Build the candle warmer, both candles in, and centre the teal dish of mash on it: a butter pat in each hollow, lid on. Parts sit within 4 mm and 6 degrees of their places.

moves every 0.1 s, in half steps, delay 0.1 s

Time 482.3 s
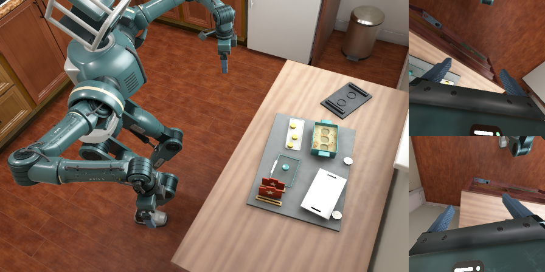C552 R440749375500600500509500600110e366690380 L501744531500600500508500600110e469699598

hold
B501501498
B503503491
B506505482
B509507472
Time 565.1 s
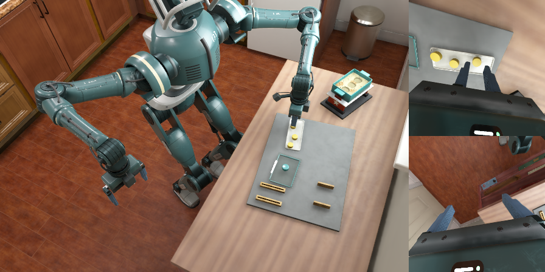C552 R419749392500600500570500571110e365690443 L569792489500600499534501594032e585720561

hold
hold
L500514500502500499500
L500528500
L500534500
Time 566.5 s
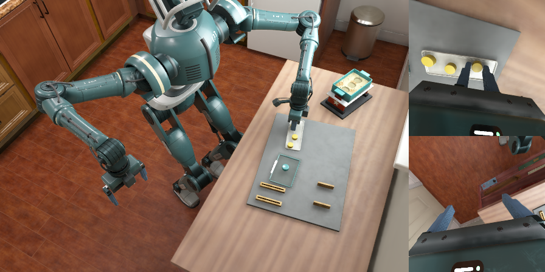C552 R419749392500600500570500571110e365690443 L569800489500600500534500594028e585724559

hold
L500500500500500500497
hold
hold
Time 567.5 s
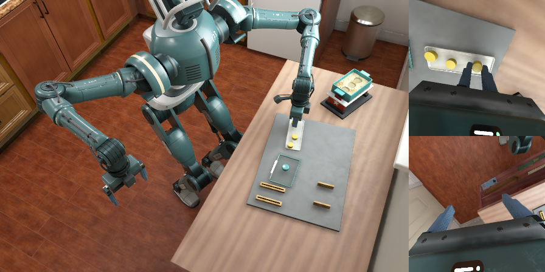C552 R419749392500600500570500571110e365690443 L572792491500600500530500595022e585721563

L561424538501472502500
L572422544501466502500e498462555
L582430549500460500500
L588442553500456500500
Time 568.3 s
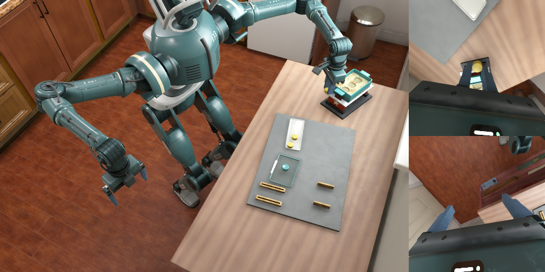C552 R419749392500600500570500571110e365690443 L608768512499600500472500596022e583712583

L603488562500458500500e497492510
L602490560500460500500e501494497
L598496560502464499500
L591502554501470497500
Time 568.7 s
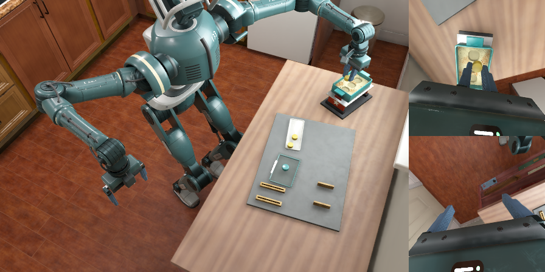C552 R419749392500600500570500571110e365690443 L627767524498600500447499585022e583711584

L568512539499480498500
L542522524499488498500
L519520510
L507512501
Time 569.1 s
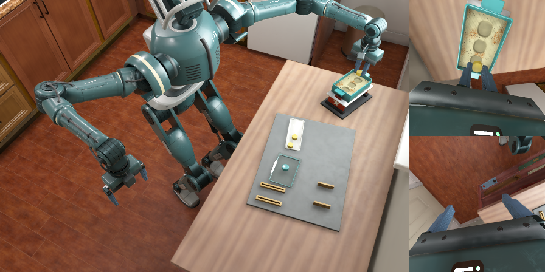C552 R419749392500600500570500571110e365690443 L640770532499600499436500577022e584713581

L502506499502500499500
hold
hold
hold
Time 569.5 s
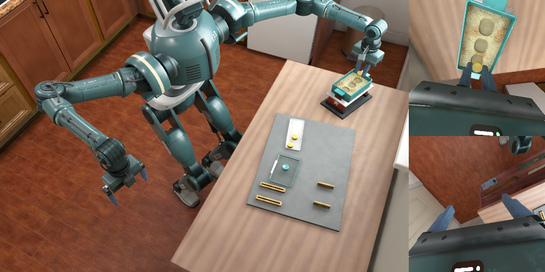C552 R419749392500600500570500571110e365690443 L641771531499600500436500577022e584713580

hold
L503518501
L505536502
L503536503
L501524502
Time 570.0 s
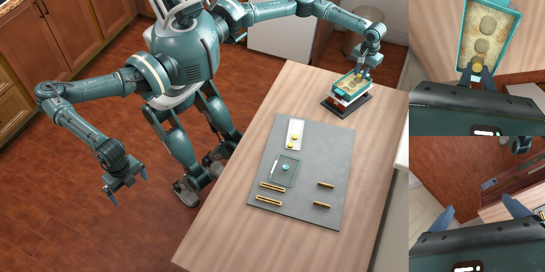C552 R419749392500600500570500571110e365690443 L641775532499600500436499577022e584714580

L500516500
L500514500
L500510500
hold
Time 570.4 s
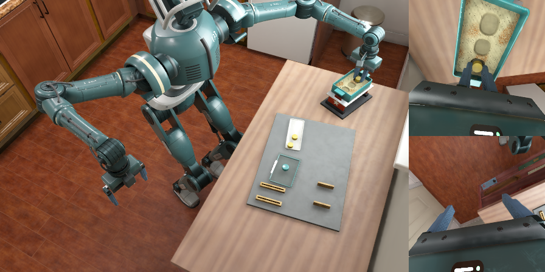C552 R419749392500600500570500571110e365690443 L641779532499600500436499577022e584716579

hold
hold
L500500500500500500510
hold
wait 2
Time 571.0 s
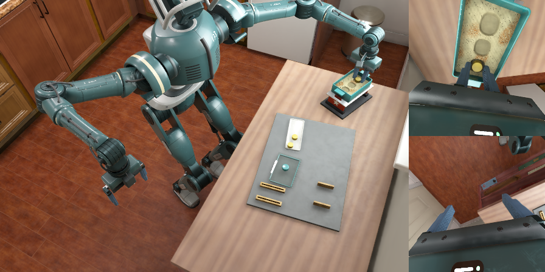C552 R419749392500600500570500571110e365690443 L641779532499600500436500577032e584716579

hold
hold
L493480494500502500500
L483462485500504500500
L458460465500516500500e498480512
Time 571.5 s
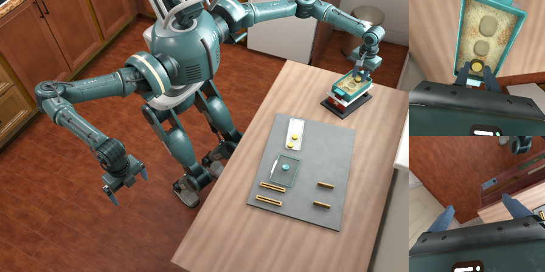C552 R419749392500600500570500571110e365690443 L640776531500600500436500577032e584716580

L431468446500528500500e496482510
L414476431500536500500e498486505
L408484427500542500500
L407488425500546500500
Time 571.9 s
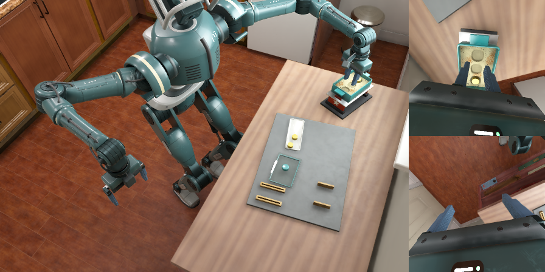C552 R419749392500600500570500571110e365690443 L623770517500600500458500591032e584712581

L407492425500550500500
L406496424500552500500
L407502425501554502500e507492454
L408510427501554502500
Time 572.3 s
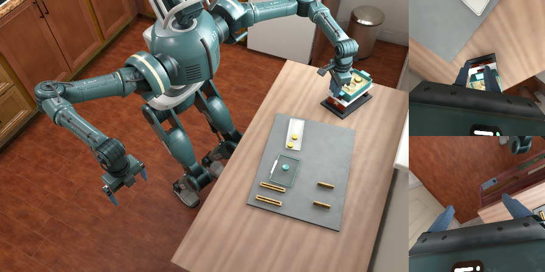C552 R419749392500600500570500571110e365690443 L605769503500600500491500600032e585712576

L408518427500552500500
L411532428500550500500
L416544431500548500500
L419556434500546500500
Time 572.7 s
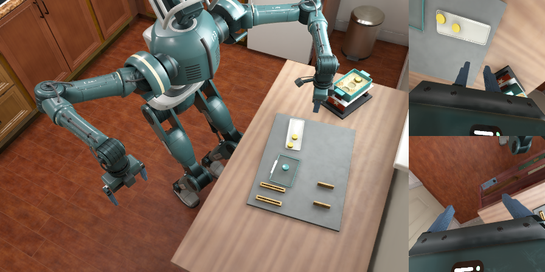C552 R419749392500600500570500571110e365690443 L585774488500600500529499596032e586712564

L423562438498540501500e493524429
L437564450498532501500e491524441
L456560466500524500500e491526456
L477544481500512500500e493520473
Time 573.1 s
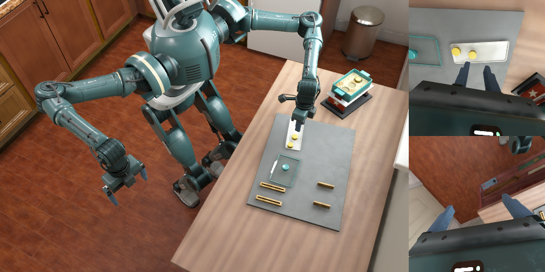C552 R419749392500600500570500571110e365690443 L569789475500600500556500583032e584719547

L493526494
L500510500
hold
hold
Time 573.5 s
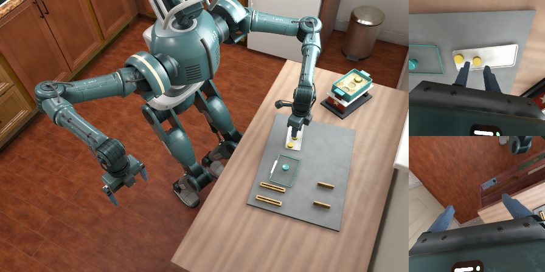C552 R419749392500600500570500571110e365690443 L568792474500600500557500582032e583721546

L500500500
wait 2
L500514500
L500530500
L501538502
L500534500
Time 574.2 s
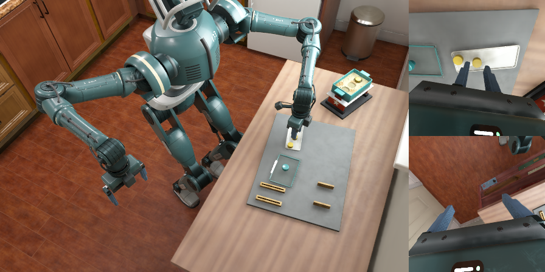C552 R419749392500600500570500571110e365690443 L568796474500600500557500582032e583723545

L498520501
hold
L500500500
hold
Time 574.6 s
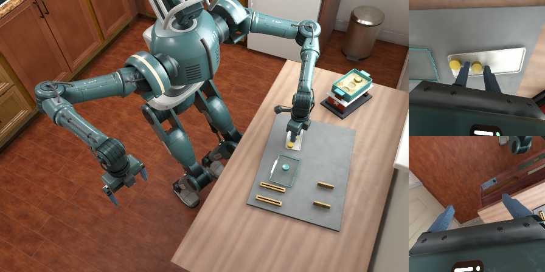C552 R419749392500600500570500571110e365690443 L568800474500600500557500582032e583725545

L500500500500500500497
L500500500500500500496
hold
L500500500500500500497
hold
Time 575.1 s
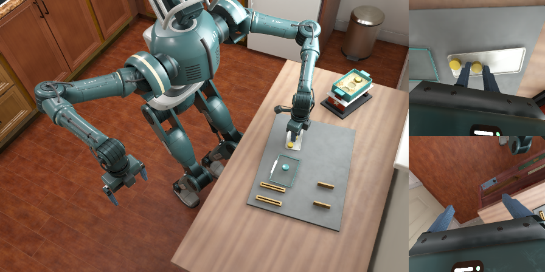C552 R419749392500600500570500571110e365690443 L568800474500600500557500582028e583725545

L500500500500500500497
hold
hold
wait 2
L503482503
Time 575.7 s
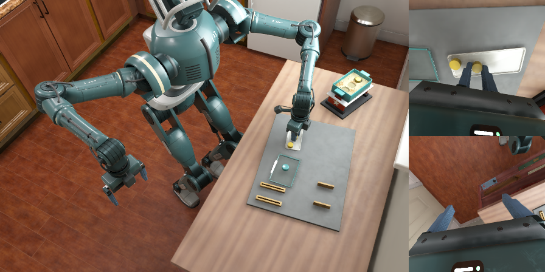C552 R419749392500600500570500571110e365690443 L568800474500600500557500582023e583725545

L509462507500498500497
L525444520500488500509
L542436535500480500500
L558430548500472500500e511464558
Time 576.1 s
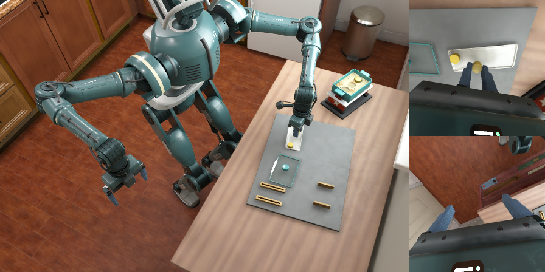C552 R419749392500600500570500571110e365690443 L571793476500600500554500584022e584722549

L568428556501464502500e508464568
L577436562501460502500e506470567
L582448564500458500500e500478565
L586458569500454500500e497482562
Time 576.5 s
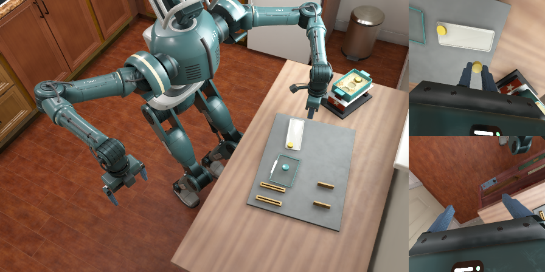C552 R419749392500600500570500571110e365690443 L585778488500600500532500595022e586715562

L589466570500454500500
L589474572500454500500
L592480573500454500500
L592484573500456500500
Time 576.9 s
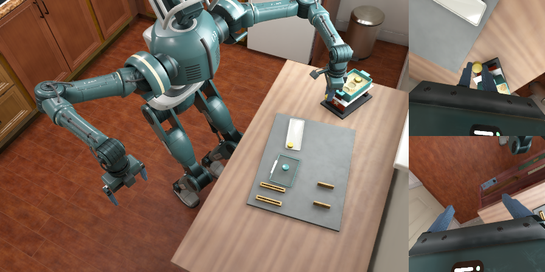C552 R419749392500600500570500571110e365690443 L604770503500600500498500600022e585712575

L592486573500460500500
L587490571502466499500e496492517
L580496565502470499500
L560506547499480498500
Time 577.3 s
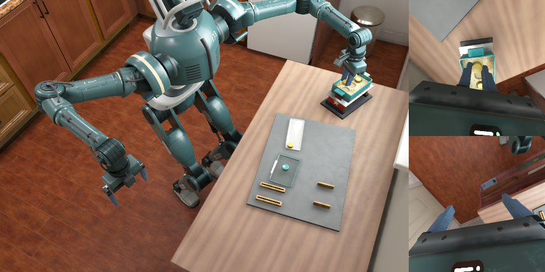C552 R419748392500600500570500571110e365690443 L624767518499600500468500595022e583712581

L537520528499488498500
L518518512
L503512503
hold
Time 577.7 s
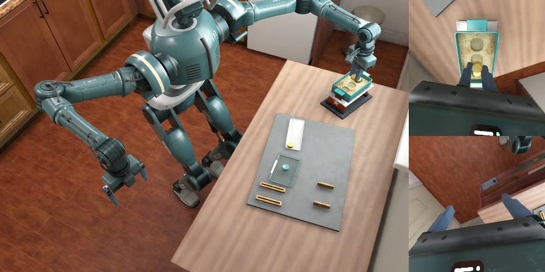C552 R419749392500600500570500571110e365690443 L633770525500600500458500591022e583712582

hold
L500500500
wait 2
L502518499
L502534499
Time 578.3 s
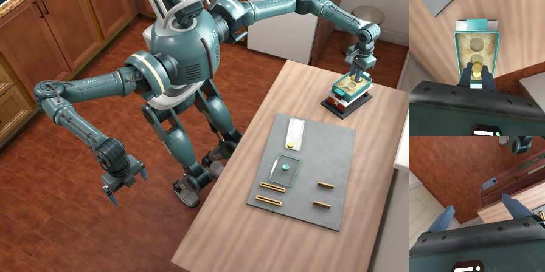C552 R419749392500600500570500571110e365690443 L633770525500600500458500591022e583713582

L500536500
L500526500
L500518500
L500514500
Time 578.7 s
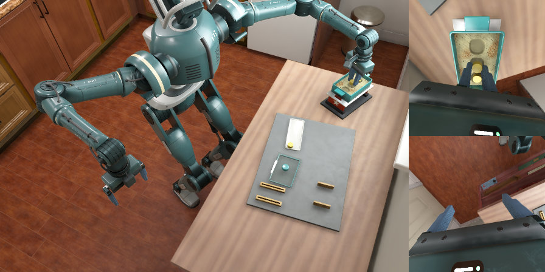C552 R419749392500600500570500571110e365690443 L633777525500600500458500591022e583715582

L500508500
hold
hold
L500500500500500500510
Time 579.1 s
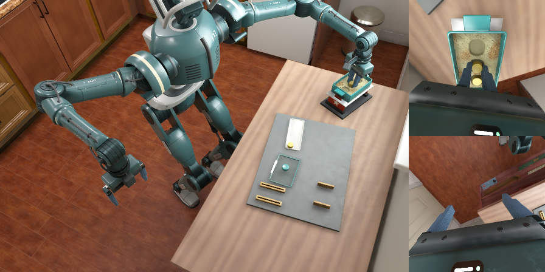C552 R419749392500600500570500571110e365690443 L633779525500600500458500591022e583715582

hold
hold
hold
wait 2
L493480494
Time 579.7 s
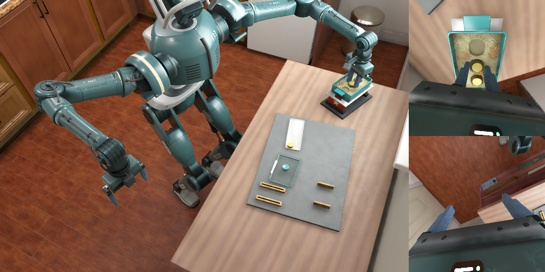C552 R419749392500600500570500571110e365690443 L633779525500600500458500591032e583715582

L483460485500502500500
L459454463500510500500
L434460443500516500500e501482491
L417466428500522500500e505484481
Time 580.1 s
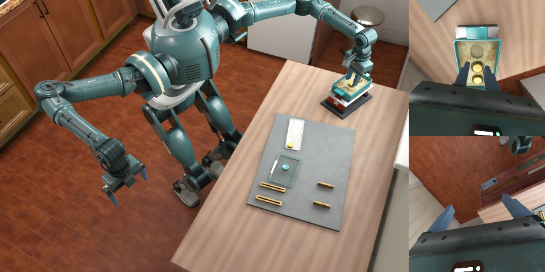C552 R419748392500600500570500571110e365690443 L629772522500600499461501592032e583714582

L408474423503526501500e505484470
L408482421501528502500
L408488421501530502500
L408494421500530500500
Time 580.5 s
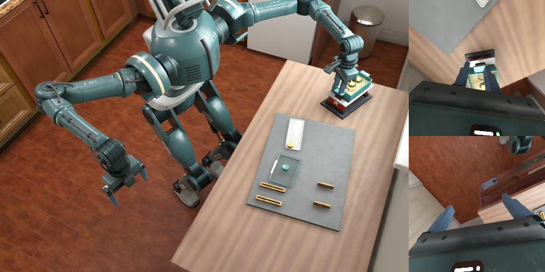C552 R419749392500600500570500571110e365691443 L610767505500600500478500598032e585710576

L409502420500532500500
L409512420500532500500
L410524422500530500500e500500425
L413538423500530500500
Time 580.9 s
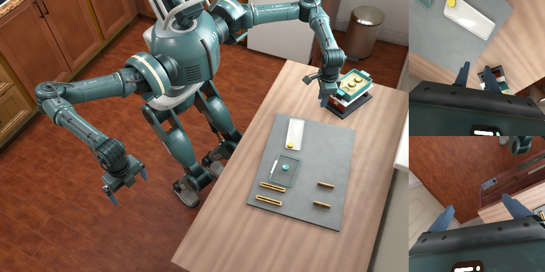C552 R419749392500600500570500571110e365691443 L590767488500600500502500600032e586711563

L417552428501530502500
L423566432501528502500
L430570438498524501500
L443570450498518501500
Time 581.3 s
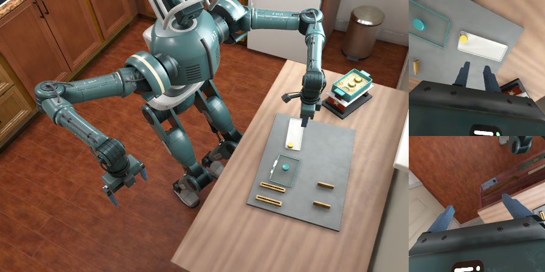C552 R419749392500600500570500571110e365690443 L572777473500600501524499597032e584715546

L459564463500514500500
L477546479e489516472
L491526493
L500512500
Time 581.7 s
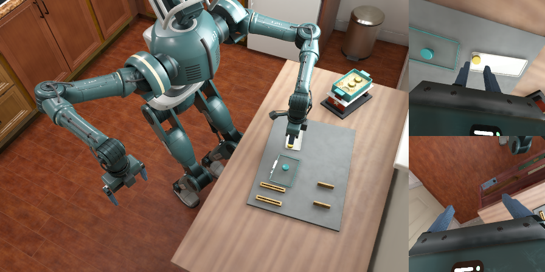C552 R419749392500600500570500571110e365690443 L562791465500600501534499594032e580721535

hold
hold
hold
hold
L502512499497500499500
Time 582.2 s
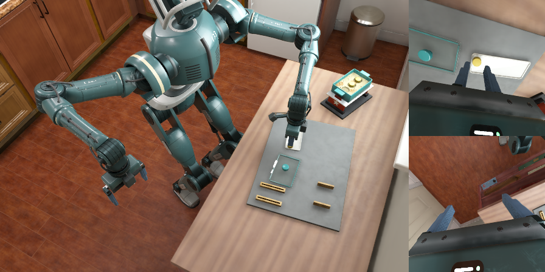C552 R419749392500600500570500571110e365690443 L562792465500600501534499594032e580722535

L502526499
L501536502
L500534500
L500520500
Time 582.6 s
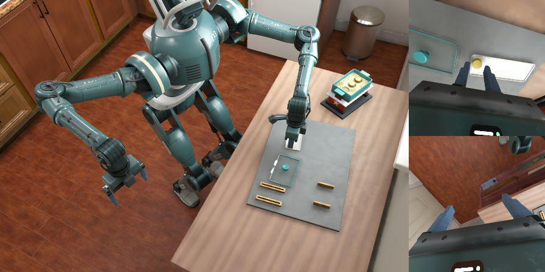C552 R419749392500600500570500571110e365690443 L562797465500600500534500594032e580724535

hold
hold
L500500500500500500497
L500502500500500500496
hold
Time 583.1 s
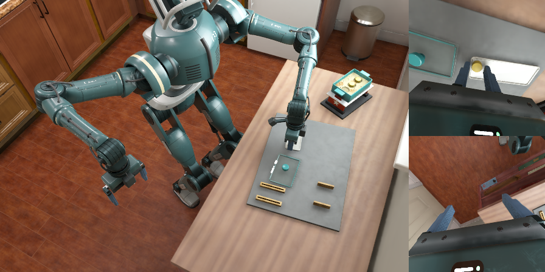C552 R419749392500600500570500571110e365690443 L562799464500600500534500594029e580725535

L500500500500500500497
hold
L500500500500500500497
hold
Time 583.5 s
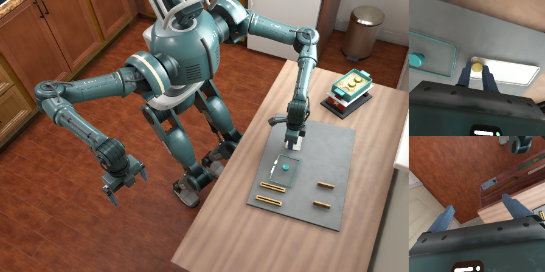C552 R419749392500600500570500571110e365690443 L562799464500600500534500594025e580725535

hold
hold
L500500500500500500497
L500500500500500500496
L500500500500500500509
L500500500500500500497
L500500500500500500496
L500500500500500500509
L500500500500500500497
hold
L500500500500500500509
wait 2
L500480500
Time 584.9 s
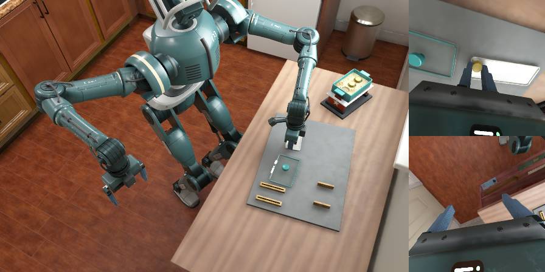C552 R419749392500600500570500571110e365690443 L562799464500600500534500594021e580725535

L503458503500498500500
L517438515500492500500
L532430530501486502500
L554436549501478502500e521460563
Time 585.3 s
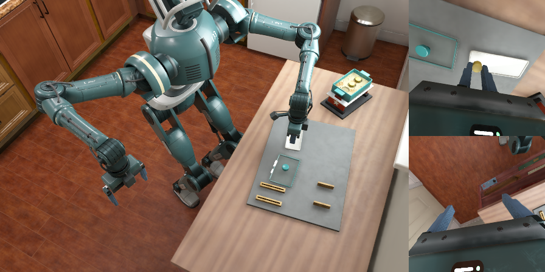C552 R419749392500600500570500571110e365690443 L566788468500600499528500596021e582720540

L574448565500474500500
L584458574500470500500
L587466577501468502500
L587472577501466502500
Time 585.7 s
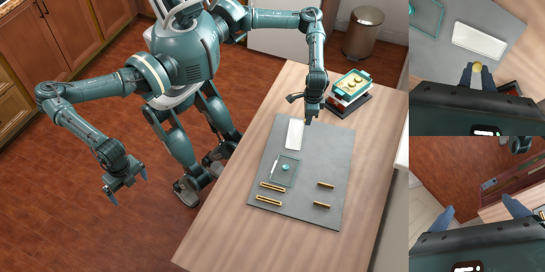C552 R419749392500600500570500571110e365690443 L583778483500600499507501600021e585715558

L587472577500466500500e500486574
L587472577500466500500e498484564
L587472577502466499500e494488561
L587472577502468499500e493492552
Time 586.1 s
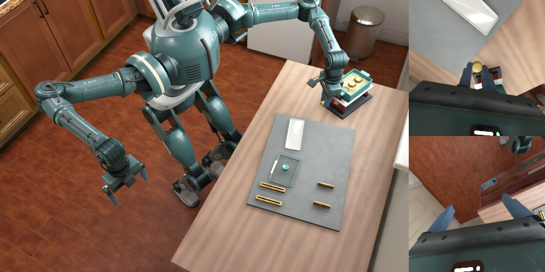C552 R419749392500600500570500571110e365690443 L600773497500600499484501599021e585713569

L587474577500470500500e493494546
L584478574500474500500e492492538
L577486568500478500500
L560498551502484499500
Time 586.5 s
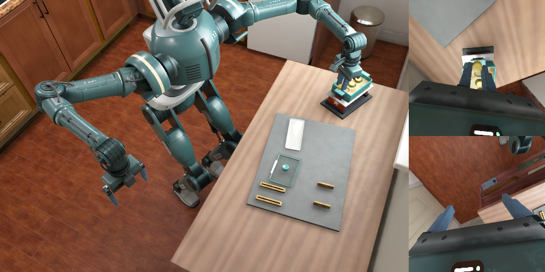C552 R419749392500600500570500571110e365690443 L618768513499600499464500593021e584711579

L537512533502490499500
L517518515
L506512504
hold
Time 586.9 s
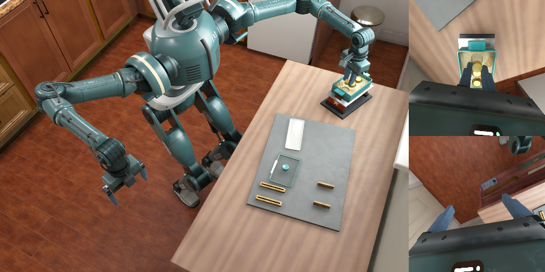C552 R419748392500600500570500571110e365691443 L625770519500600500458500591021e583712581

L499502498
hold
hold
hold
L497520499
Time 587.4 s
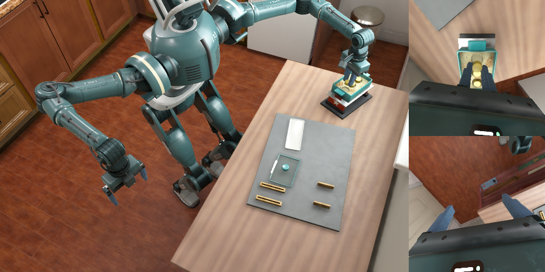C552 R419749392500600500570500571110e365691443 L625770519500600500458500591021e584712581

L497538499
L497538499
L499526498
L500518500
